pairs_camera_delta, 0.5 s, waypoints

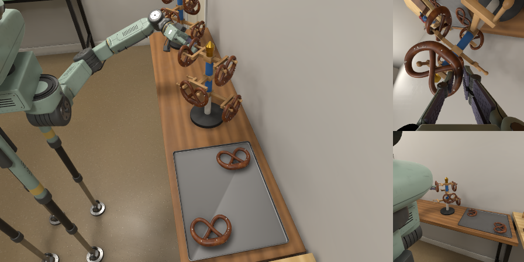R -6 -328 1098, 66 65 -38, 51 -2 86, 20. Base. Camera 871, 0 -67 -74

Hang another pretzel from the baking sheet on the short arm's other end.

position x=+16 y=+17 z=+1 rotation rx=-0.5 ry=+0.0 rz=-0.1 grip=-4 | base forward=+0 left=+0 turn_left=+0.0
